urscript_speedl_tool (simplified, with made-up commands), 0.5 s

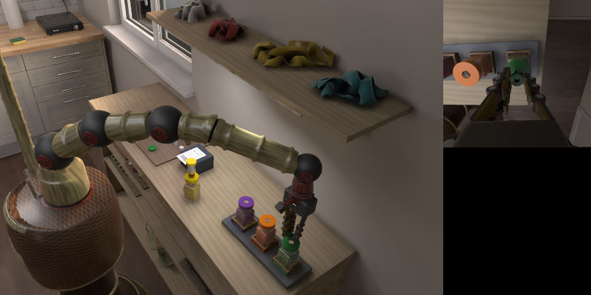R 252 928 783, 0 100 1, 60 1 -80, 23. Base. Camera 1112, 1 60 80, 100 -2 0

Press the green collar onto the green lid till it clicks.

speedl(in_tool([-0.001, 0.007, 0.012, 0.00, 0.00, 0.00]), a=5)
rq_move(232)
set_base([0.000, 0.000, 0.000])
